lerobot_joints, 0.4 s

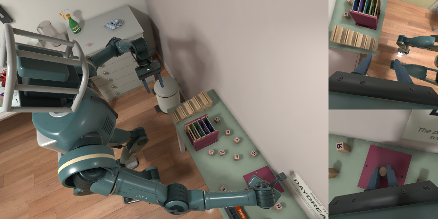R joints 54 30 -14 36 -129 70 -50, 658 -422 21, 44 24 -87, 50 -87 1, 19. L joints 57 46 -42 128 -88 95 -13, 360 116 219, 4 -45 -89, -100 -8 -1, 60. Torso joints 271. Base. Camera 311 -484 988, 6 52 -85, 94 -32 -13
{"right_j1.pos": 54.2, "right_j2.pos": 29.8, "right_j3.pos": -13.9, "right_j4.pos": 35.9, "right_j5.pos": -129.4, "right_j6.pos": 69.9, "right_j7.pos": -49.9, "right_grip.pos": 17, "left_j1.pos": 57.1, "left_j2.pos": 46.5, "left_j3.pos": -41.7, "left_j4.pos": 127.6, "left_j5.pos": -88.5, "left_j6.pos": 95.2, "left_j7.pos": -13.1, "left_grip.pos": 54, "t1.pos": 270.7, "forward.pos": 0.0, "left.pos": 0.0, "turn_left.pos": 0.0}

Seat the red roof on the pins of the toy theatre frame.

{"right_j1.pos": 54.3, "right_j2.pos": 31.5, "right_j3.pos": -12.1, "right_j4.pos": 45.7, "right_j5.pos": -131.4, "right_j6.pos": 78.0, "right_j7.pos": -44.1, "right_grip.pos": 0, "left_j1.pos": 57.1, "left_j2.pos": 46.5, "left_j3.pos": -41.6, "left_j4.pos": 127.6, "left_j5.pos": -88.5, "left_j6.pos": 95.2, "left_j7.pos": -13.1, "left_grip.pos": 54, "t1.pos": 270.7, "forward.pos": -0.1, "left.pos": 0.0, "turn_left.pos": 0.0}
